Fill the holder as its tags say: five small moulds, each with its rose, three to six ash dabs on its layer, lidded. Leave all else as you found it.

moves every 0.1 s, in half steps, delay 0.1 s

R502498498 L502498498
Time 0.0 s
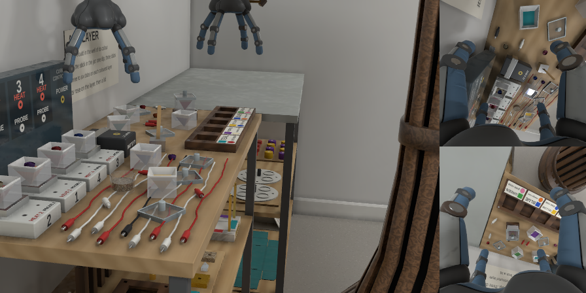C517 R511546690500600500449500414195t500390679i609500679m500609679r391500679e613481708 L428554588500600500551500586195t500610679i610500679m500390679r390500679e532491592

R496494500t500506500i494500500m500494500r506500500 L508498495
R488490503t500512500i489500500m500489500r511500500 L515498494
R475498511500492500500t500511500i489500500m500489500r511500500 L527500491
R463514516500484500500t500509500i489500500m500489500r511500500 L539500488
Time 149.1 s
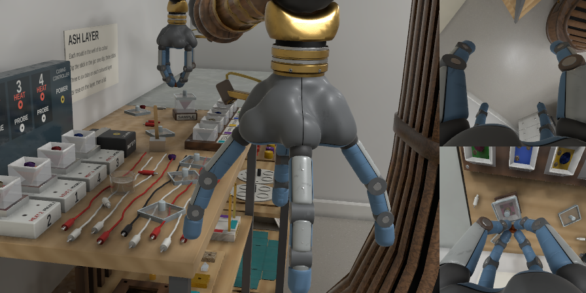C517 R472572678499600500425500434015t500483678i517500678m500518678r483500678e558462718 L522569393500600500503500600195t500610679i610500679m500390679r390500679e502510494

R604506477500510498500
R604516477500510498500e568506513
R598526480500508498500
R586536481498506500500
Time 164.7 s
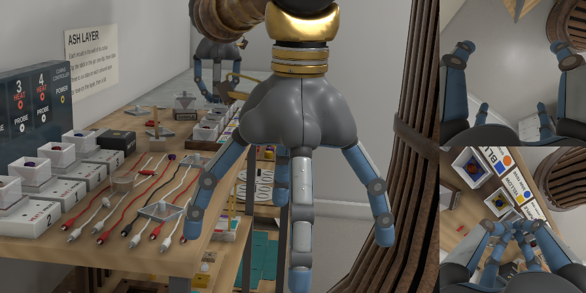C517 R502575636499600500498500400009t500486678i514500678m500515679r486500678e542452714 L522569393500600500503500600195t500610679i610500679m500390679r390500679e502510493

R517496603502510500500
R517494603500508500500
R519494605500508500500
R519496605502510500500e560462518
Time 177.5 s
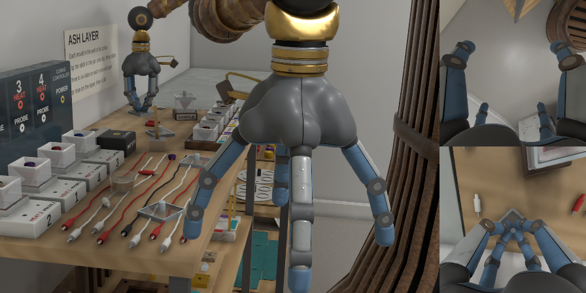C517 R439597693500600500429500429009t500486679i515500679m500514679r486500679e528471701 L522569393500600500503500600195t500610679i610500679m500390679r390500679e502510494

hold
hold
R502480498
R506458497500498500500e501470510
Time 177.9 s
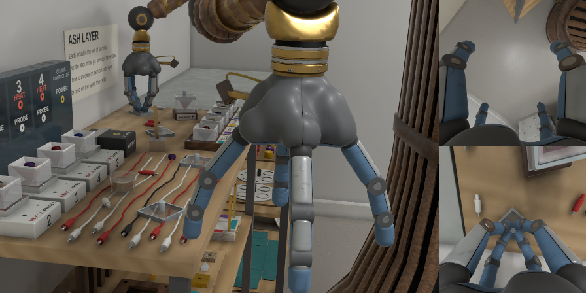C517 R440596693500600500429500429009t500486679i515500679m500514679r486500679e529470701 L522569393500600500503500600195t500610679i610500679m500390679r390500679e502510494

R517430494500492500500e508448523
R531414489500486500500e526440533
R550414483500482500500e538438538
R570424475500480498500e548440539
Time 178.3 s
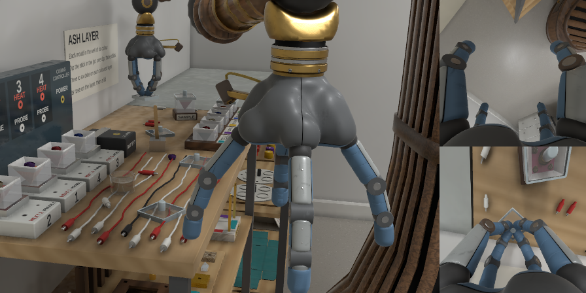C517 R444581692499600501435500424009t500486679i515500679m500514679r486500679e533459707 L521569393500600500503500600195t500610679i610500679m500390679r390500679e502510494

R585442471500478498500e554448537
R595460468498474498500e560458534
R601474465498474498500e555466528
R605486463498474498500e551472523
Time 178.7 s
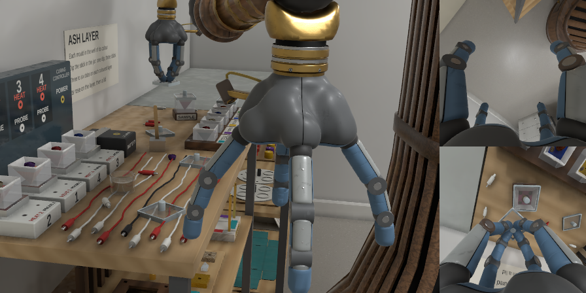C517 R463569685499600501449500414009t500486679i515500679m500514679r486500679e546446716 L522569393500600500503500600195t500610679i610500679m500390679r390500679e502510494

R605496465500474498500e555478522
R603502465500474498500e548488517
R603512463498476498500e548496515
R599514465498478500500e539496510
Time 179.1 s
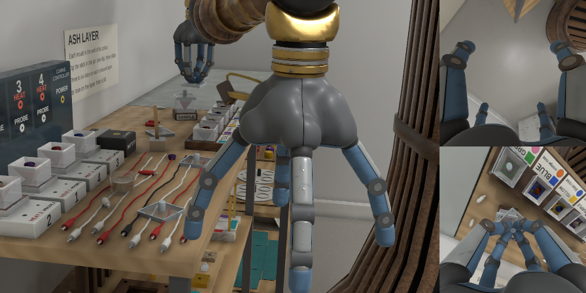C517 R486569678499600501467500405009t500486679i515500679m500514679r486500679e559441721 L522568393500600500503500600195t500610679i610500679m500390679r390500679e502511494

R591520468500482498500
R576520474500486498500
R554520480500492498500
R533516486500496498500
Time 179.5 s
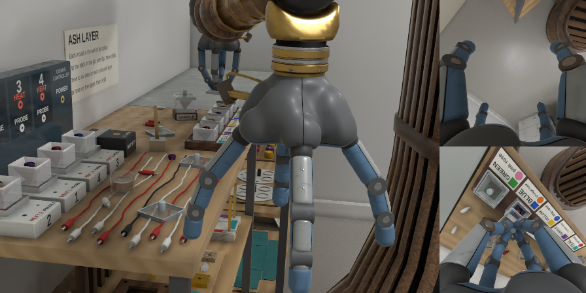C517 R504574671500600500480500402009t500486679i515500679m500514679r486500679e569441724 L522569393500600500503500600195t500610679i610500679m500390679r390500679e502510494

R517508494
hold
hold
hold
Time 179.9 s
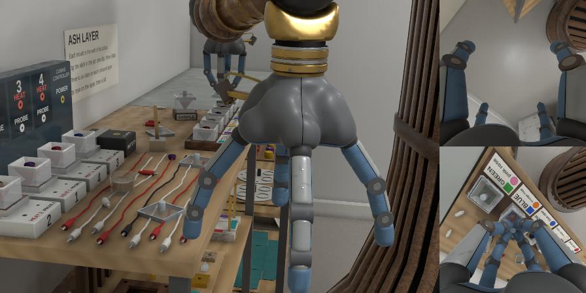C517 R507576670500600500481500402009t500486679i515500679m500514679r486500679e571442724 L521569393500600500503500600195t500610679i610500679m500390679r390500679e502510494

R508512503493500511500
R517526508486498520500
R517526508488498517500
R508518503493500511500
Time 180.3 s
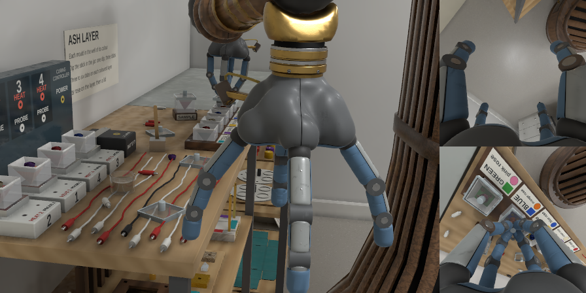C517 R509580672492599494482493402009t500486679i515500679m500514679r486500679e579445725 L521569393500600500503500600195t500610679i610500679m500390679r390500679e502510494

R502512498
R500508496
R495504494
R493502493
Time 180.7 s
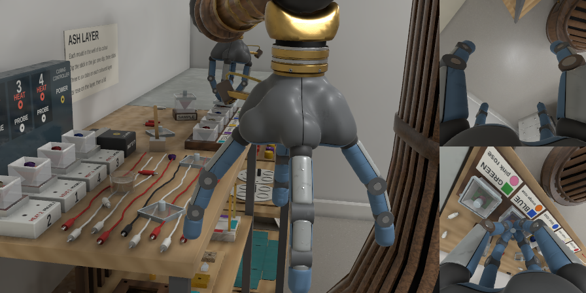C517 R509582671489599492482490402009t500486679i515500679m500514679r486500679e583449726 L521569393500600500503500600195t500610679i610500679m500390679r390500679e502510494

R493502493506500495500
R495504492509500489500
R495506494510500485500
R498506496510500485500t500506497i490499495m501491495r509500496
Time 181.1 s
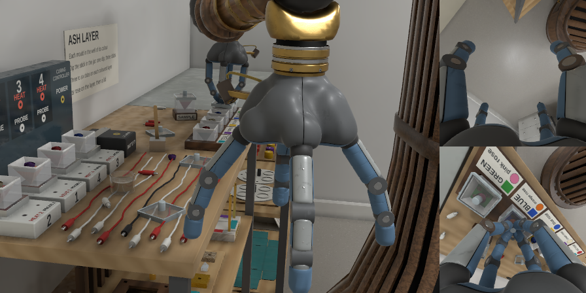C517 R507584670494600496481495402009t500486679i515500679m500514679r486500679e577450725 L522569393500600500503500600195t500610679i610500679m500390679r390500679e502510494

Rt500502499i497500499m500497499r503500499
Rt500499500i501500500m500501500r499500500
Rt500499500i501500500m500501500
Rt500498499i502500499m500502499r498500499
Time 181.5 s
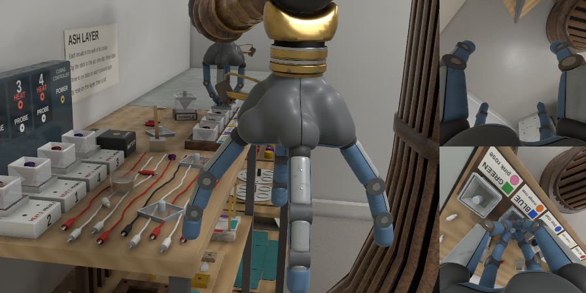C517 R507584670500600500481500402012t500484679i516500680m500515680r485500680e570450724 L521569393500600500503500600195t500610679i610500679m500390679r390500679e502510494

Rt500498499i502500499m500502499r498500499
Rt500495500i505500500m500506500r494500500
Rt500496500i504500500m500505500
Rm500503500r496500500
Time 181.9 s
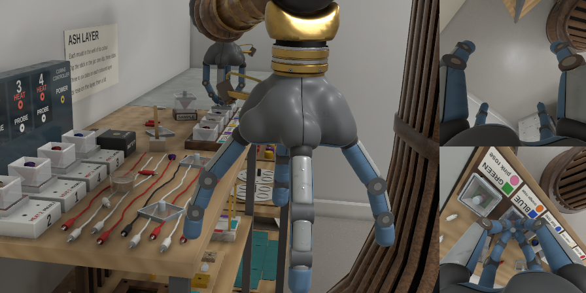C517 R507584670500600500481500402019t500481679i519500679m500519679r482500679e570450724 L522569393500600500503500600195t500610679i610500679m500390679r390500679e502510494

R502488498t500497500i503500500m500503500r497500500
R502474498t500498500i502500500
R495466490502498500500
R484464478502496500500
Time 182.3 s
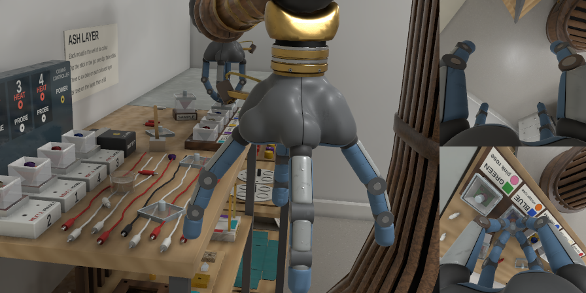C517 R507581670500600500481500402025t500477679i522500679m500522679r478500679e571448724 L522569393500600500503500600195t500610679i610500679m500390679r390500679e502510494

R466472463500490500500
R448486447500482500500e423498480
R437496436500474500500
R435504435500470500500
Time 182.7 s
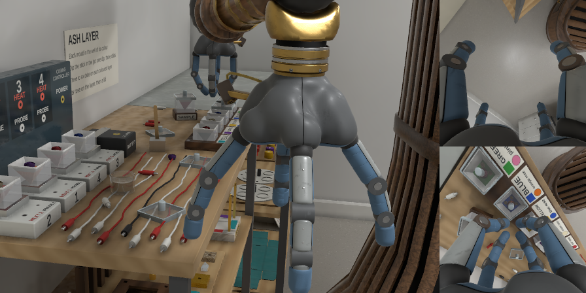C517 R497576661500600500492500400026t500477679i523500679m500523679r478500679e561445722 L522569393500600500503500600195t500610679i610500679m500390679r390500679e502510494

R439508434500468500500
R441512438500468500500
R443514440500468500500
R443516440500466502500
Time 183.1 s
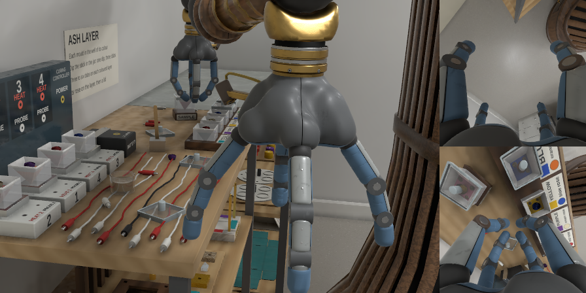C517 R483579647501600500517500401026t500477679i523500679m500523679r478500679e541449714 L521569393500600500503500600195t500610679i610500679m500390679r390500679e502511494

R441520438500468502500e422520446
R439522436500468502500e423520442
R442522442500472502500e434526443
R452522449500480500500e446526449
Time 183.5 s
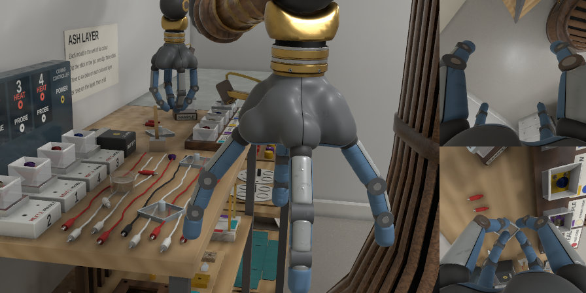C517 R469584633500600500541500409026t500477679i523500679m500523679r478500679e524453702 L521569393500600500503500600195t500610679i610500679m500390679r390500679e502510494

R464520462500486502500e459524458
R477518476498492502500e475518472
R491510489498496502500e486514483
hold
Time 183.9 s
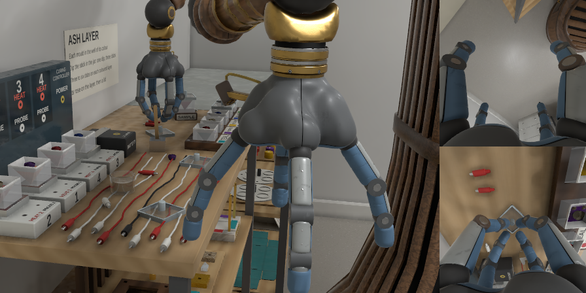C517 R462589626500600500549500413026t500477679i523500679m500523679r478500679e515457693 L521569393500600500503500600195t500610679i610500679m500390679r390500679e502510494

R502498500
hold
R502500500500500500500
R500508500
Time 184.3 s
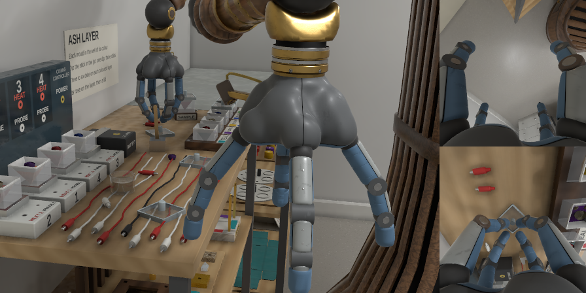C517 R462589626500600500550500413026t500477679i523500679m500523679r478500679e515458693 L522569393500600500503500600195t500610679i610500679m500390679r390500679e502510494

R500522502
R502530500
R502530500
R502522500t500505500i495500500m500495500r505500500
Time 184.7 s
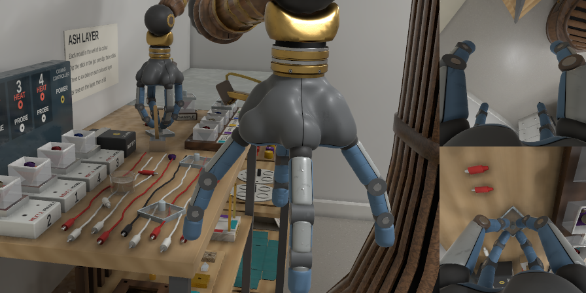C517 R461594626500600500550500413026t500477679i523500679m500523679r478500679e515461692 L522569393500600500503500600195t500610679i610500679m500390679r390500679e502510494

R502510500
R502502500t500505500i494500500m500494500r505500500
Rt500505500i494500499m500494499r506500499
Rt500505500i494500500m500494500r506500500
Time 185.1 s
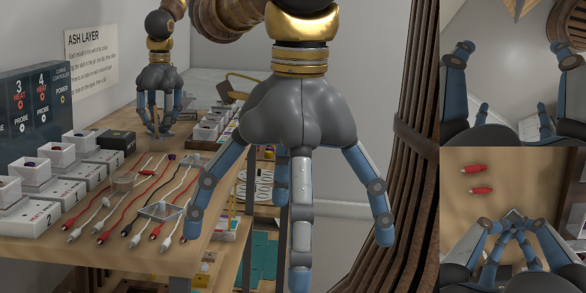C517 R461597626500600500550500413016t500483679i518500679m500518679r482500679e515464691 L522569393500600500503500600195t500610679i610500679m500390679r390500679e502510494

Rt500505500i494500500m500494500r505500500
Rt500501499i497500498m500497498r502500498
Rt500504497i493500495m500493495r507500495
Rt500507495i489500492m500489492r511500492
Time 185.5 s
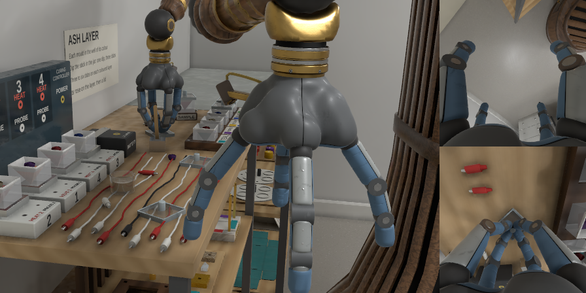C517 R461596626500600500550500413011t500485679i515500680m500515680r485499679e515464691 L522569393500600500503500600195t500610679i610500679m500390679r390500679e502510494

Rt500508495i488500493m500489493r512501493
R502496500
R506480503i489500494
R515462506500504500500
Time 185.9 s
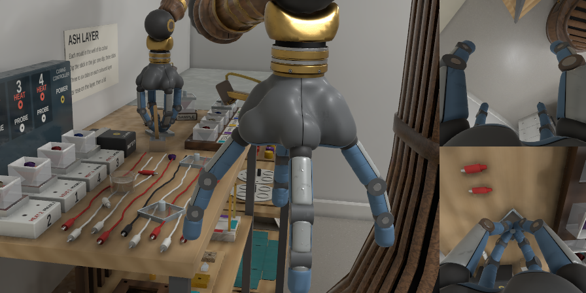C517 R462596626500600500550500413009t500486678i514500678m500514678r486500678e515464691 L521569393500600500503500600195t500610679i610500679m500390679r390500679e502510494

R538450518500516500500e521466530
R557446530500526500500e539462544
R566452533500532500500e549468549
R568462535500536500500
